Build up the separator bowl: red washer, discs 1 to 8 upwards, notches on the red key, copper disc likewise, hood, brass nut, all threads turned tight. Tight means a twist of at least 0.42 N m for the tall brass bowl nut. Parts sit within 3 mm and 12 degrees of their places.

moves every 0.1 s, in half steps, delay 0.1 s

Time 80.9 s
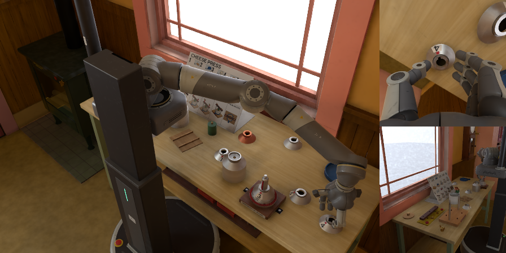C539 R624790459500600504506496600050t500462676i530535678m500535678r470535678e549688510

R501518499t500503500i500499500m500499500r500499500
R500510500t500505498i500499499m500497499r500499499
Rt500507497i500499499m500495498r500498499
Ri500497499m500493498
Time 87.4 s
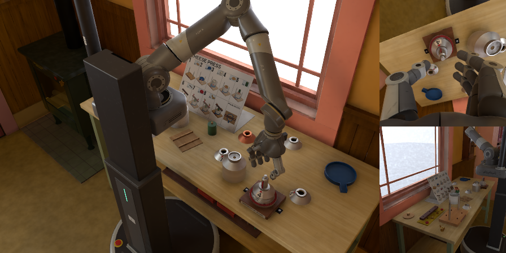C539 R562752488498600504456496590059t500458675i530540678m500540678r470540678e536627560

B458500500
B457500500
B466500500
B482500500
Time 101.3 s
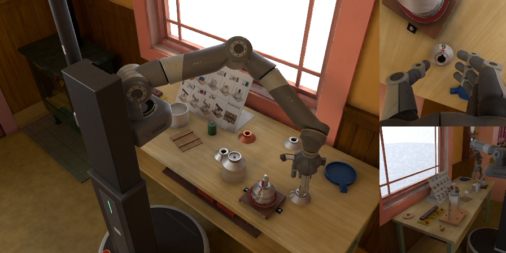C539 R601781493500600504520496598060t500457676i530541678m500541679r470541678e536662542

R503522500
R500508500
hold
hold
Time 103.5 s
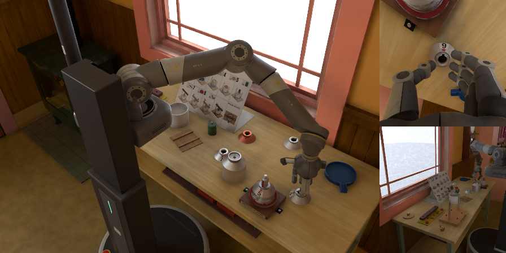C539 R602782492501600504516496599030t500472675i530526678m500526677r470527678e536664541

R480438499500466500500t500501500m500500501r500499500
R492480500t500499501
R500504500500498503500t500502500m500499500r500499500
Rt500499500m500499500r500500501
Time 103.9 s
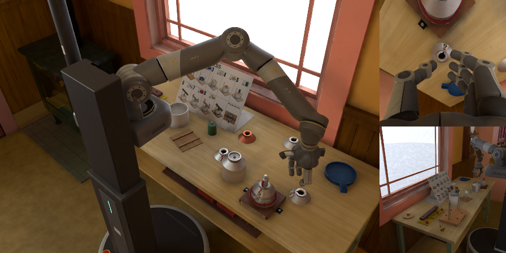C539 R599771492501600504497496600028t500474676i530525678m500526678r470525678e533653544

Ri500499500
Rt500497500i500501500m500501500r500502500
R504512502500504500500t500489500i500510501m500510500r500510500
R513524502500508500500t500483500i500516500m500516500r500516499
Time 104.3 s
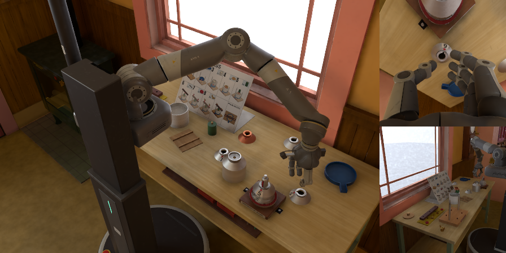C539 R599772492500600504497496600029t500473676i530525678m500525678r470525678e533653543

R514538503500516500500i500514500r500514500
R514552503500522500500
R510554502500524500500t500496500
R503550500500522500500
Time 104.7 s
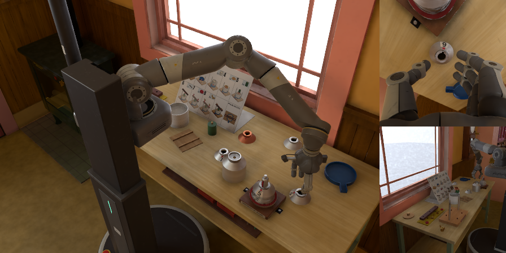C539 R602781492500600504511496599059t500458676i530540678m500540678r470540678e535660542

R500540500500514500500
R499530501500506500500
R501516501
R500506500
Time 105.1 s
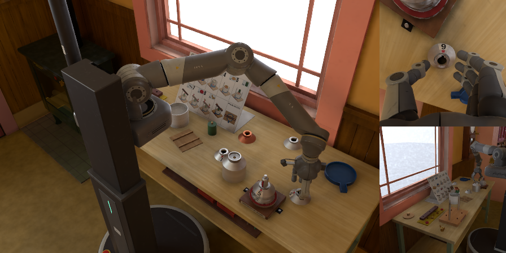C539 R602788493500600504520496598060t500457676i530541678m500541678r470541678e536666541

hold
hold
R499516499t500502500i500499500m500498500r500498500
R500530497t500510500i500490500m500490500r500490500
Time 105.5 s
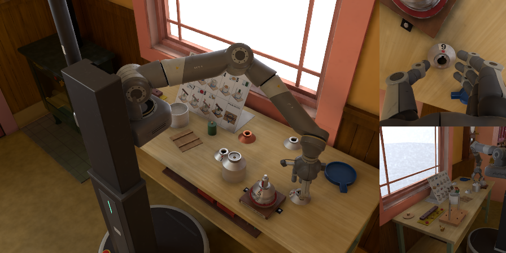C539 R602788493501600504519496598060t500457676i530541678m500541678r470541678e536666541

R500530497t500512500i500488500m500488500r500488500
R501522499t500512500i500488500m500488500r500488500
Rt500501500i500500501m500499500r500499500
R499506501t500503499i500499500m500499500r500499500
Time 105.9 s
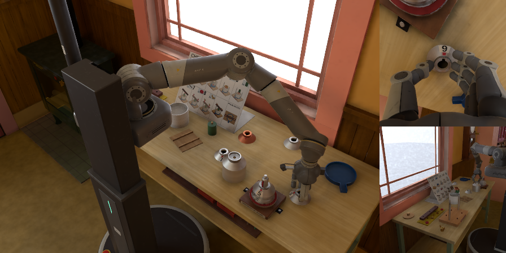C539 R602794492500600504519496598039t500468676i530529678m500530678r470529678e537670539

Rt500503499m500498499
Rt500505499i500497499m500496499r500497499
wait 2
R500502500m500495499
R500500500
R500498500
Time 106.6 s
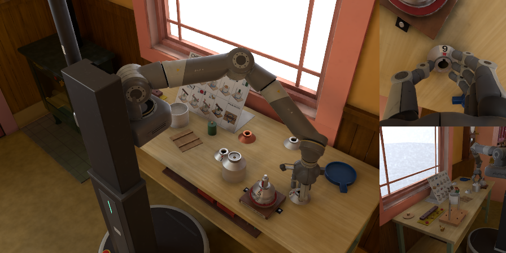C539 R602794492501600504519496598039t500469675i530528678m500531678r470527677e537671539

R500494500m500495499
R500482500i500499500m500495499r500499500
R499464499500498500500t500504499m500495499
R496436498499486499500t500505499i500498500m500494499r500498500
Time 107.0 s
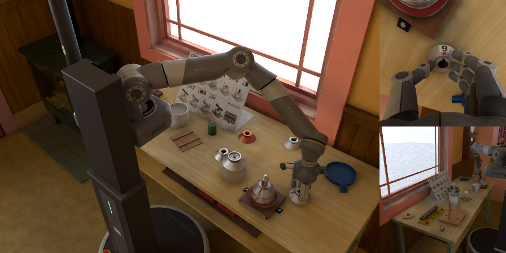C539 R602792492500600504519496598038t500469675i530528677m500530678r470527677e537669540

R492412500500470500500t500506499r500498500
R479398501500454500500t500507499i500498500m500493499r500498500
R462396497500444500500t500508498i500497499m500492498r500497499
R437406493501438501500t500508498m500490498
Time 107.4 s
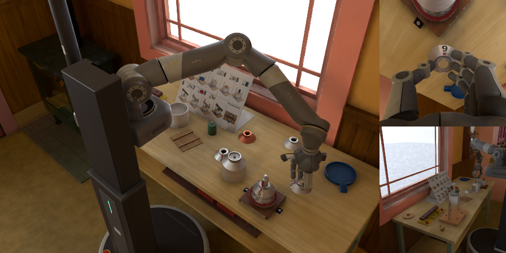C539 R600774492501600504498496600037t500471675i530526677m500531678r470525677e534655543

R417420493500436503500i500497500r500497500
R407430491499436501500i500498500
R407436494500440503500m500489497
R414446492500446503500t500508498i500499500r500499500
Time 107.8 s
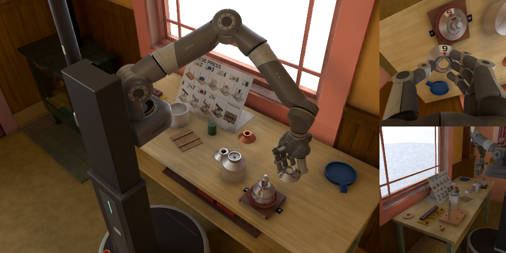C539 R583755490499600503452497588036t500472675i530523677m500531679r470522677e525635549

R422460493500452503500
R438490495500466503500
R452518495500478503500
R473532498500488503500
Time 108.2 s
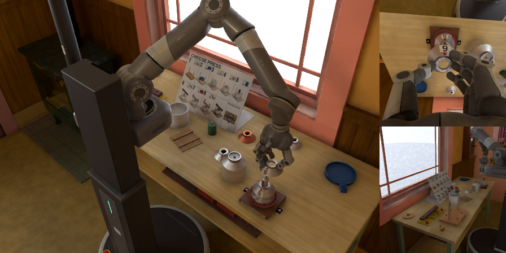C539 R568746489498600503426496568036t500472675i530523677m500531679r470522677e517623551

R490530498
R497518500
R500508500500500500500
hold
